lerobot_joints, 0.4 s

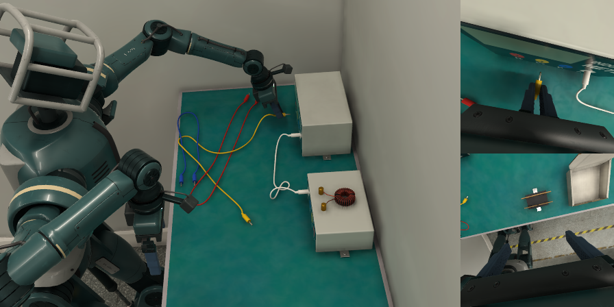R joints 3 116 29 125 -50 98 -136, 281 -307 357, 0 0 -100, 0 -100 0, 110. L joints 93 60 -117 67 100 -48 4, 574 483 55, 34 -1 -94, -2 -100 1, 11. Torso joints 406. Base. Camera 491 -1168 1344, -4 75 -66, 100 -1 -8
{"right_j1.pos": 3.2, "right_j2.pos": 116.3, "right_j3.pos": 29.5, "right_j4.pos": 124.8, "right_j5.pos": -49.5, "right_j6.pos": 98.5, "right_j7.pos": -135.7, "right_grip.pos": 100, "left_j1.pos": 92.5, "left_j2.pos": 59.8, "left_j3.pos": -116.8, "left_j4.pos": 66.8, "left_j5.pos": 100.3, "left_j6.pos": -47.9, "left_j7.pos": 4.2, "left_grip.pos": 10, "t1.pos": 405.8, "forward.pos": 0.0, "left.pos": 0.0, "turn_left.pos": 0.0}

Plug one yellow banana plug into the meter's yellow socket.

{"right_j1.pos": 3.1, "right_j2.pos": 116.3, "right_j3.pos": 29.4, "right_j4.pos": 124.8, "right_j5.pos": -49.5, "right_j6.pos": 98.5, "right_j7.pos": -135.6, "right_grip.pos": 100, "left_j1.pos": 92.2, "left_j2.pos": 57.4, "left_j3.pos": -118.7, "left_j4.pos": 63.7, "left_j5.pos": 102.5, "left_j6.pos": -46.2, "left_j7.pos": 3.6, "left_grip.pos": 0, "t1.pos": 406.2, "forward.pos": 0.0, "left.pos": 0.0, "turn_left.pos": 0.0}
